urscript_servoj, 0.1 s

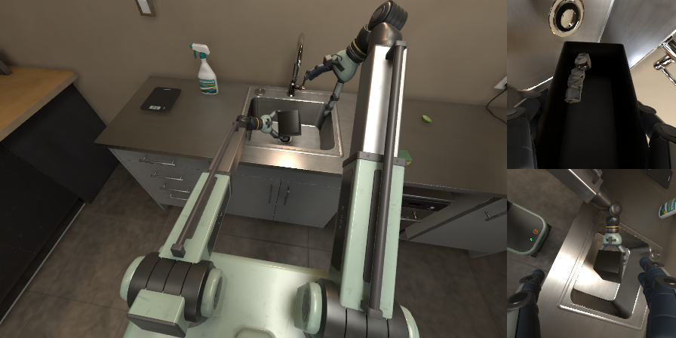R joints 4 115 225 27 -108 -23, 660 -111 1236, 10 42 -90, 86 42 30, 126, tips 0 -75 146, 12 74 147, -12 74 147. L joints 0 76 265 73 -55 133, 838 -19 924, 50 -78 -37, 74 17 65, 108, tips 0 61 146, 12 -60 147, -12 -67 148. Torso joints 676. Camera 33 11 1637, 57 9 -81, 16 -99 0
servoj([0.0766, 2.0037, 0.225, 0.4713, -1.8903, -0.4075]) # right
rq_move(0) # right
set_thumb([0.000, -0.075, 0.146]) # right
set_index([0.012, 0.074, 0.147]) # right
set_middle([-0.012, 0.074, 0.147]) # right
servoj([0.0014, 1.3206, 0.265, 1.2773, -0.9530, 2.3264]) # left
rq_move(37) # left
set_thumb([0.000, 0.061, 0.146]) # left
set_index([0.012, -0.060, 0.147]) # left
set_middle([-0.012, -0.067, 0.148]) # left
set_torso([0.676])

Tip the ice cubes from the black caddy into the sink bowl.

servoj([0.0070, 1.2950, 0.272, 1.4192, -0.9869, 2.3742]) # left
rq_move(68) # left
set_thumb([0.000, 0.032, 0.147]) # left
set_index([0.012, -0.033, 0.148]) # left
set_middle([-0.012, -0.052, 0.152]) # left
